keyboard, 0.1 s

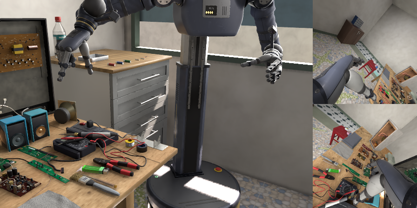R -241 181 812, 0 100 0, -55 0 -83, 72, tips 15 -12 123, 16 105 124, 6 44 75, -10 40 66, -21 39 59. L 353 178 945, -88 23 -42, -44 -4 90, 96, tips 15 12 123, 21 -106 124, 4 -106 125, -13 -107 122, -28 -104 102. Camera 1170, 1 32 95, 100 -2 0

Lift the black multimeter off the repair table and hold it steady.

R> f10 x1 L> f9
